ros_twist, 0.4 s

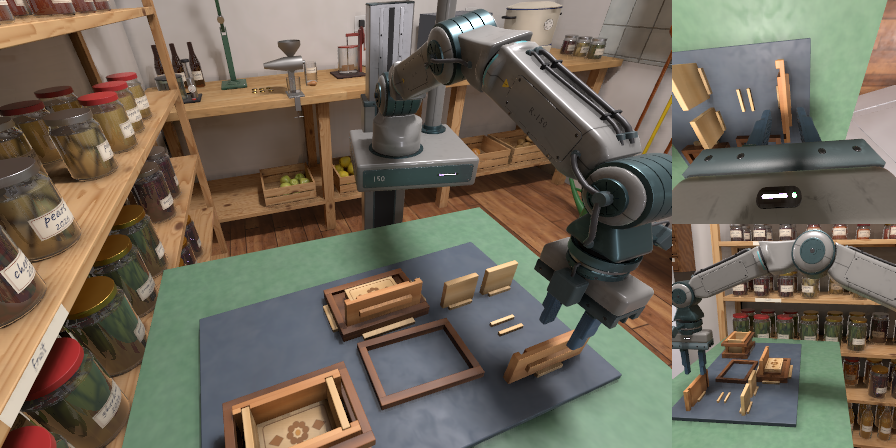R 737 113 105, 0 0 -100, 96 29 0, 36. Base. Camera 1031 -204 516, -82 1 -57, 4 100 -5

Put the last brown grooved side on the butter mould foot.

twist: {linear: {x: 0.000, y: -0.002, z: -0.053}, angular: {x: 0.00, y: 0.00, z: 0.00}}
gripper: {position: 0.036}
cmd_vel: {linear: {x: 0.000, y: 0.000}, angular: {z: 0.000}}
